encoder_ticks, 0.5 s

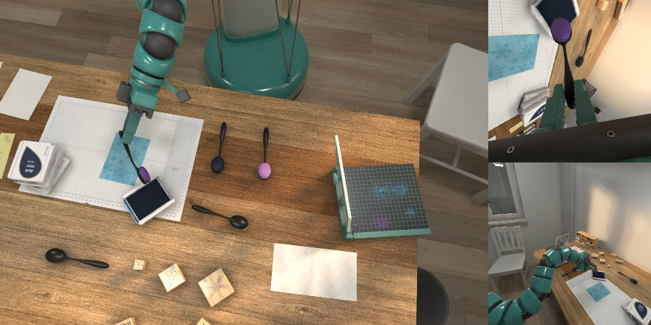R joints 4 10 29 28 26 -32 -89, 702 -482 160, 58 -56 -59, 79 19 58, 14. Torso joints 576. Camera 1060 -291 848, -33 7 -94, 22 98 -1
2091,2165,2382,2368,2340,1679,1035,14,576

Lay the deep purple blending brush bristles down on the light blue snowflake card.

1990,2156,2458,2305,2368,1739,591,10,577
